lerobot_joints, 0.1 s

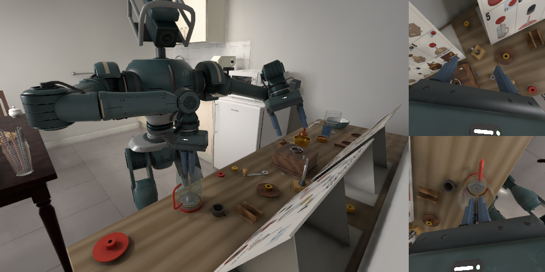R joints 91 29 -91 112 -90 89 125, 388 -64 131, 1 1 -100, -67 -74 -1, 7. L joints 58 61 -39 124 -117 103 19, 458 298 217, 46 8 -88, -41 -87 -29, 80. Torso joints 366. Base. Camera 864 -291 446, -80 47 -37, 51 86 0
{"right_j1.pos": 90.7, "right_j2.pos": 28.7, "right_j3.pos": -91.2, "right_j4.pos": 112.0, "right_j5.pos": -90.1, "right_j6.pos": 88.5, "right_j7.pos": 125.4, "right_grip.pos": 6, "left_j1.pos": 57.7, "left_j2.pos": 60.9, "left_j3.pos": -39.1, "left_j4.pos": 124.1, "left_j5.pos": -117.1, "left_j6.pos": 102.8, "left_j7.pos": 18.6, "left_grip.pos": 73, "t1.pos": 366.0, "forward.pos": 0.0, "left.pos": 0.0, "turn_left.pos": 0.0}

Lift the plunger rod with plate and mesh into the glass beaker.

{"right_j1.pos": 90.2, "right_j2.pos": 28.5, "right_j3.pos": -91.6, "right_j4.pos": 111.7, "right_j5.pos": -90.7, "right_j6.pos": 88.1, "right_j7.pos": 125.4, "right_grip.pos": 0, "left_j1.pos": 57.7, "left_j2.pos": 60.8, "left_j3.pos": -39.2, "left_j4.pos": 124.0, "left_j5.pos": -117.1, "left_j6.pos": 102.8, "left_j7.pos": 18.5, "left_grip.pos": 73, "t1.pos": 365.9, "forward.pos": -0.2, "left.pos": -0.1, "turn_left.pos": 0.0}
